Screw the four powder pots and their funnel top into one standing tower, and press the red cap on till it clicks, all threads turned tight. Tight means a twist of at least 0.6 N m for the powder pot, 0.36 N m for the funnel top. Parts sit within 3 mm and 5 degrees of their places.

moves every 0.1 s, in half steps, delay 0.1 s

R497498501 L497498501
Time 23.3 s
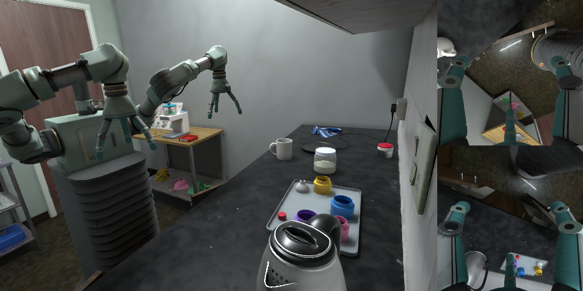C518 R427551418500600500565500576142t500418647i571541647m429541647e367511387 L499549520500600500435500424142t500582647i571459647m429459647e448511477

R497494501 L497494501
R497484501e504488501 L497484501e502488501
R497468501e502472501 L497468501e502472501
R497450501e502456501 L497450501e500456500
R497438501e503446505 L497438501e499446502
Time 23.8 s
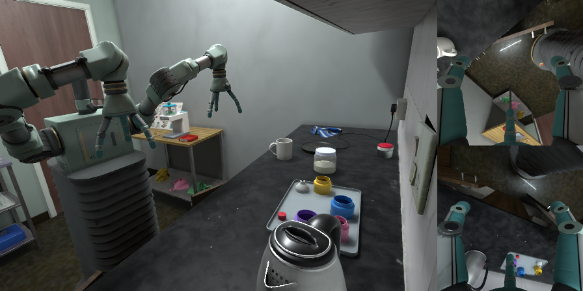C518 R427549417500600500565500576142t500418647i571541647m429541647e367509387 L499547520500600500435500424142t500582647i571459647m429459647e448509477

R497438501e503446505 L497438501e499444502
R497444501e503448503 L497442501e500448500
R497450501e503452499 L497448501e503452499
R497448501e503452499 L497446501e503452499
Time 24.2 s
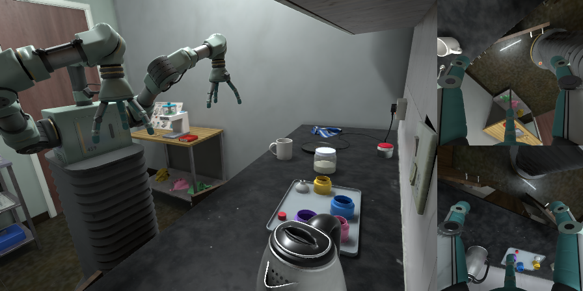C518 R427538418500600500565500576142t500418647i571541647m429541647e367499388 L499537520500600500435500424142t500582647i571459647m429459647e447499478

R497446501e502450501 L497446501e503450499
R496444501e502450501 L497446501e500450500
R496448501e502452501 L496448501e500452500
R497452501e504456499 L496452501e501456498
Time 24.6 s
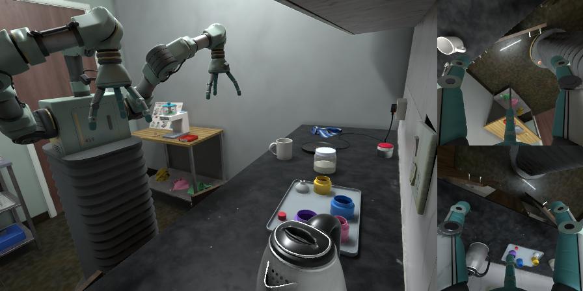C518 R427528418500600500565500576142t500418647i571541647m429541647e367488388 L499526520500600500435500424142t500582647i571459647m429459647e447487478

R497454501e504456499 L496452501e503456497
R497460501e506460496 L497458501e506460496
R497470501e504472495 L497470501e506472496
hold
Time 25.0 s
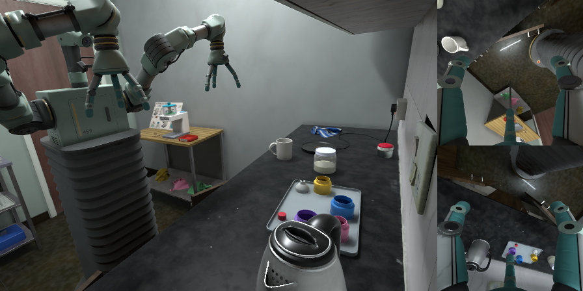C518 R427521418500600500565500576142t500418647i571541647m429541647e367482388 L499519520500600500435500424142t500582647i571459647m429459647e447481478

hold
L498498499
R497496501
L497496501
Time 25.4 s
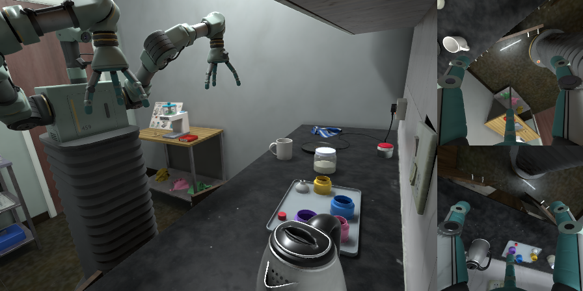C518 R427520417500600500565500576142t500418647i571541647m429541647e367480387 L499518520500600500435500424142t500582647i571459647m429459647e448480477

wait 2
L499496504
L501498504503500499500
L501498509503502497500
L503498511506502496500
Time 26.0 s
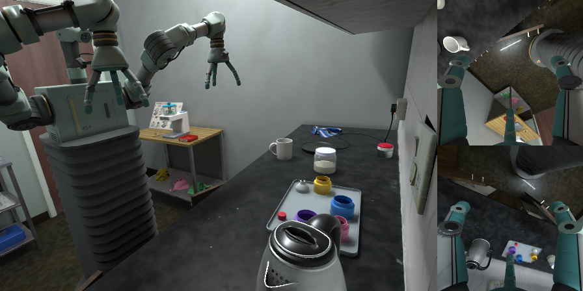C518 R427520418500600500565500576142t500418647i571541647m429541647e367480387 L499518520500600500435500424142t500582647i571459647m429459647e448480477

L506498514508502494500
L508498520510502495500
L512500523513504494500
L512498527515506492500
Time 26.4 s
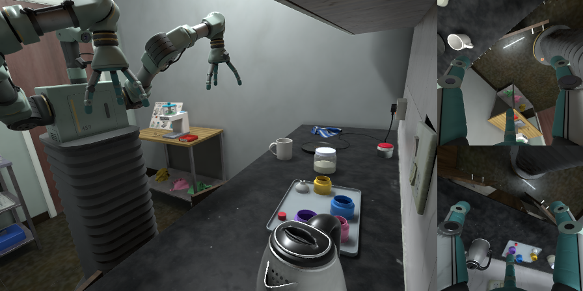C518 R427519418500600500565500576142t500418647i571541647m429541647e367480387 L501518523503600505434506425142t500582647i571459647m429459647e449482476

L516498528518506491500
L517496533520508492500e513528494
L518494535522508490500e514530494
L517492539526510491500e514534494
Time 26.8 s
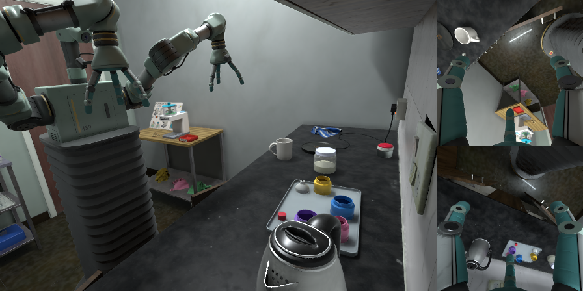C518 R427519418500600500565500576142t500418647i571541647m429541647e367480387 L505518528509598516431518430142t500582647i571459647m429459647e452488476

L518488542530510491500
L520486542534512492500
L522480543537514491500
L520476542540516492500
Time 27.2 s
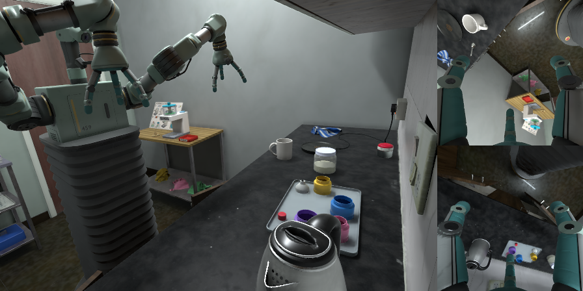C518 R427519418500600500565500576142t500418647i571541647m429541647e367480387 L508517535515594530429531437142t500582647i571459647m429459647e455494475

L520470542544518493500
L518462542549520497500e515562492
L519454538553520498500
L519446533557520499500
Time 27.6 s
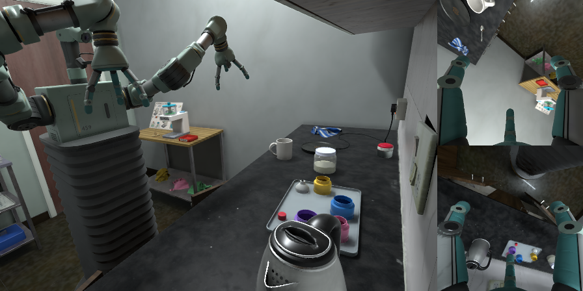C518 R427519418500600500565500576142t500418647i571541647m429541647e367480387 L513512543523583552424548456142t500582647i571459647m429459647e458504474

L517440524561518501500
L516436516563516501500
L513430504565514502500
Re504502501 L511428493563512501500e515582511
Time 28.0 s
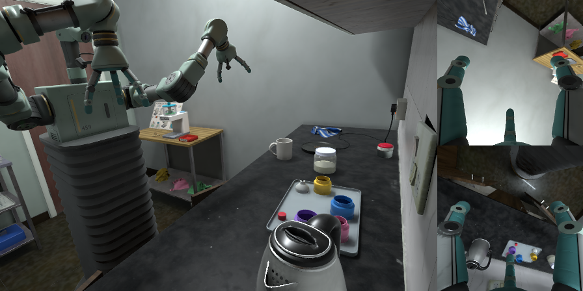C518 R427519418500600500565500576142t500418647i571541647m429541647e367480387 L516501549530560575421559485142t500582647i571459647m429459647e461516474

L511426480561508499500e517580518
L508430469559506494500e519582525
L506434460556502490500e519580531
L506442449551500485500e521576538
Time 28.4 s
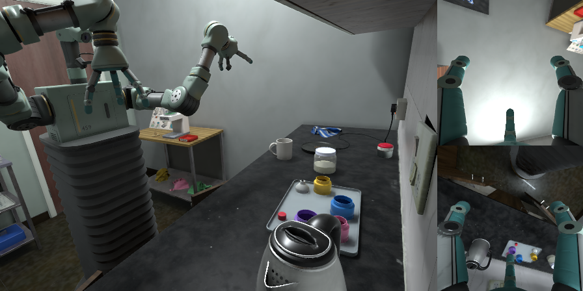C518 R427519418500600500565500576142t500418647i571541647m429541647e367480387 L519486545535524591421560515142t500582647i571459647m429459647e465533478

L508450442548500482500e520572542
L509462433545500479500e522568549
L509474425543502476500e523564553
L510488417542502474500e520568561
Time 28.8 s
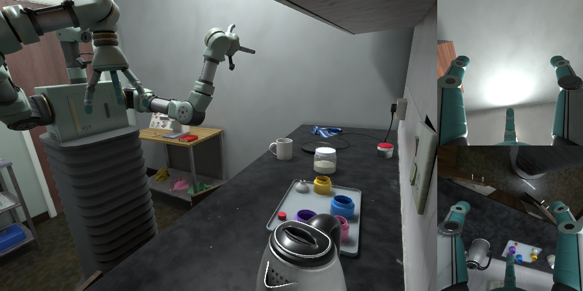C518 R427519418500600500565500576142t500418647i571541647m429541647e367480387 L521478536536496593427561531142t500582647i571459647m429459647e468542484

L512504411543504476500e519566565
L513520408545508477500e516566568
L516538404547510479500e513562571
L518556405547514477500e511562577
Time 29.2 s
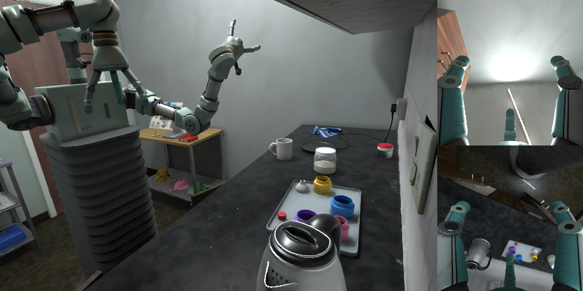C518 R427519418500600500565500576142t500418647i571541647m429541647e367480387 L523477520535467587437560548142t500582647i571459647m429459647e471554495

L516572411548518475500e508562587
L514588425548528467500e508562606
L508586450545544458500e506558626
L497568482535560450500e506544638
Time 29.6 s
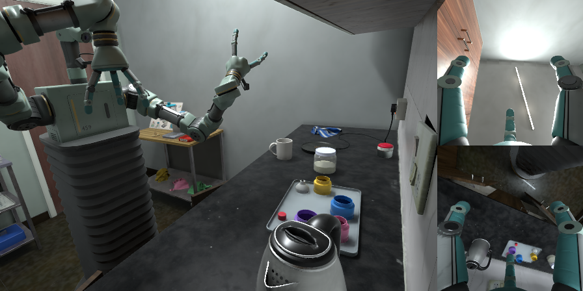C518 R427520418500600500565500576142t500418647i571541647m429541647e367480387 L527489503536438569452551571142t500582647i571459647m429459647e473565511

L484534512523576447500e505528640
L466498527515588446500
L450472532511598447500
L438454529510606451500
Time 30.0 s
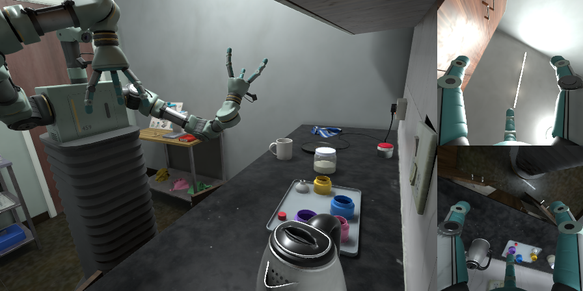C518 R428519418500600500565500576142t500418647i571541647m429541647e367480387 L526497502536416541502544590142t500582647i571459647m429459647e474572536

L431448518513614460500
L438450503519624474500
L459462485524626497500e484454623
L491482468529616522500e482454603
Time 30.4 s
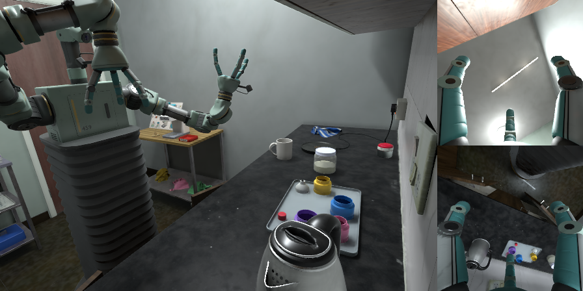C518 R427519418500600500565500576142t500418647i571541647m429541647e367480387 L515489505531405510569530566142t500582647i571459647m429459647e473567561

L523506453533598542500e482458582
L548528448533582555500e487456567
L561546448531570560500e489462553
L560558452529564566500e488468544
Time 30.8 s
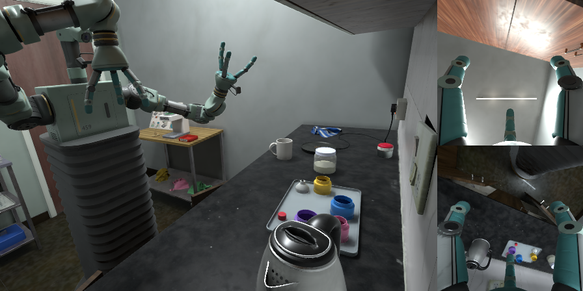C518 R427519418500600500565500576142t500418647i571541647m429541647e367480387 L519490495545418466589543514142t500582647i571459647m429459647e469557580

L551564458527560567500e488472538
L535566463522558568500e488470536
L518562470518558567500e493466529
L500554475515558566500e493466529
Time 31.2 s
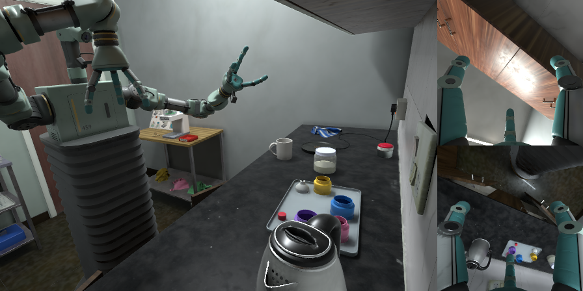C518 R428519418500600500565500576142t500418647i571541647m429541647e367480387 L528501488555443439570572495142t500582647i571459647m429459647e467553585

L480542479511560564500e491470529
L461530483506562561500
L445512489503562556500
L434500496501562549500
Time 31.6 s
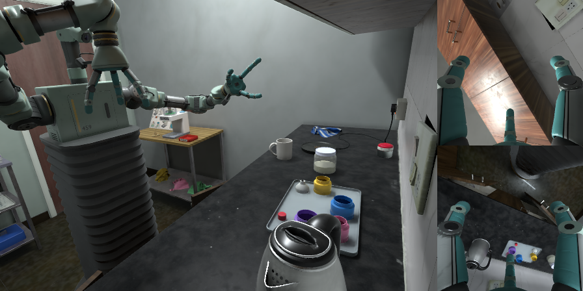C518 R428519418500600500565500576142t500418647i571541647m429541647e367480387 L526511483546468417532593482142t500582647i571459647m429459647e465548591

L425488499502560540500
L421484504502558528500
L418482505505556512500e503472505
L422492507510550488500e507474498
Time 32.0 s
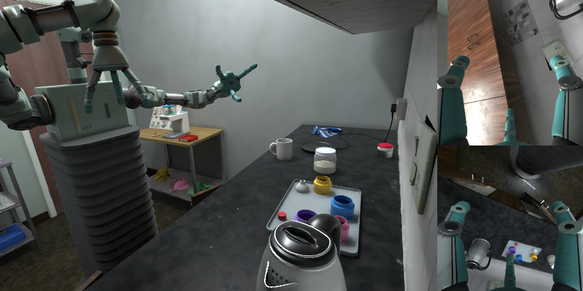C518 R427519418500600500565500576142t500418647i571541647m429541647e367480387 L514511482519478404498597477142t500582647i571459647m429459647e464542595

L428510502516542463500e511476493
L440538498522534438500e516486484
L454560492526528424500e516490482
L471574493529524417500e521494475
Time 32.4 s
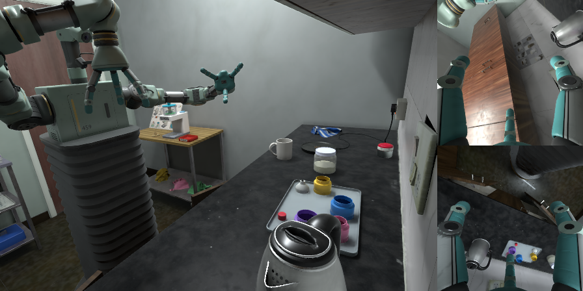C518 R427519418500600500565500576142t500418647i571541647m429541647e367480387 L501513482490486402509598485142t500582647i571459647m429459647e465537595

L481580494527522416500e521490475
L488582498526522418500e517492478
L495582503527524423500e517490478
L501580509528524425500e518492476
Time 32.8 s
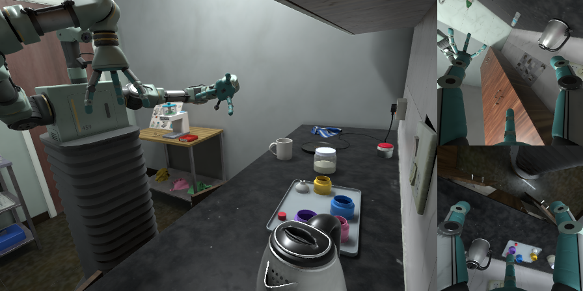C518 R428519418500600500565500576142t500418647i571541647m429541647e367480387 L497527481475512404555583496142t500582647i571459647m429459647e468535591

L507578517529526429500e518490476
L512574523530528434500e514486481
L517570531530530438500e514482481
L521564534531530443500e514480481
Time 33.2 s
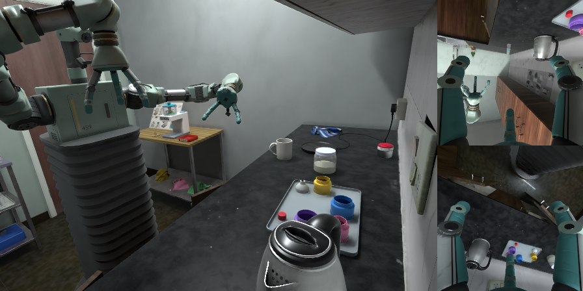C518 R428519418500600500565500576142t500418647i571541647m429541647e367480387 L498543484472540413585552496142t500582647i571459647m429459647e470533589

L525558540532530447500e514478481
L526552544532530452500e512482483
L528546549531530455500e511482485
L528540551532528458500e511480487
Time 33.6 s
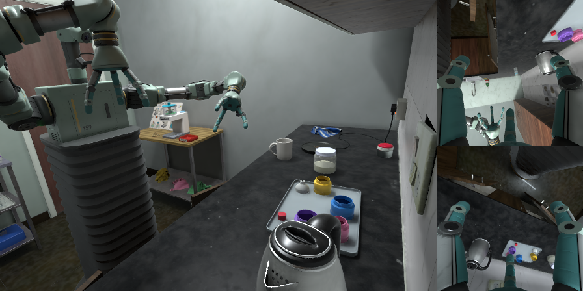C518 R428519418500600500565500576142t500418647i571541647m429541647e367480387 L503555491474564428596523486142t500582647i571459647m429459647e472529586

L529534553531528462500e510480488
L530528556530526465500e510482488
Re502502501 L530522556531524470500e508482488
L530516558529522474500e506480487
